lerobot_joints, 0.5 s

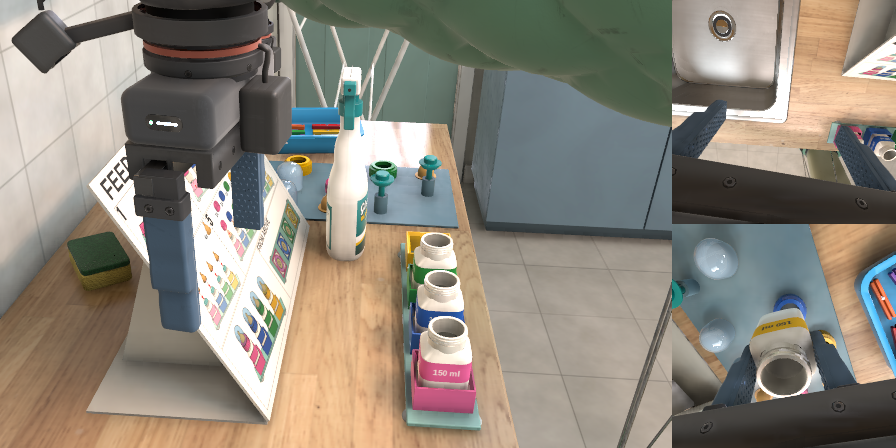R joints 78 40 -92 91 -101 79 -125, 847 -199 1036, 2 -1 -100, -5 -100 1, 51. L joints 68 81 -67 116 87 -92 34, 634 526 1207, 0 0 -100, 0 -100 0, 110. Torso joints 885. Base. Camera 492 874 1430, 17 -86 -48, -98 -20 2
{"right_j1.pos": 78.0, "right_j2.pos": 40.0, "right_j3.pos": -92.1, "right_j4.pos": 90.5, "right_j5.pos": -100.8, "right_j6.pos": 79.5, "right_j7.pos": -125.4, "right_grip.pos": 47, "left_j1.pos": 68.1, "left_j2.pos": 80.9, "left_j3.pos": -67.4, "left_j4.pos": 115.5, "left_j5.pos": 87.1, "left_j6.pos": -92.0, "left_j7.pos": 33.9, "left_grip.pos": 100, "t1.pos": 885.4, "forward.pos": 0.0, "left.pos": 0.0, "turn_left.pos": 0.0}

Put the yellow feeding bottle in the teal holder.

{"right_j1.pos": 77.2, "right_j2.pos": 47.1, "right_j3.pos": -92.7, "right_j4.pos": 109.1, "right_j5.pos": -102.9, "right_j6.pos": 81.1, "right_j7.pos": -117.9, "right_grip.pos": 39, "left_j1.pos": 68.1, "left_j2.pos": 80.8, "left_j3.pos": -67.4, "left_j4.pos": 115.4, "left_j5.pos": 87.1, "left_j6.pos": -92.0, "left_j7.pos": 33.8, "left_grip.pos": 100, "t1.pos": 885.4, "forward.pos": 0.0, "left.pos": -0.1, "turn_left.pos": 0.0}
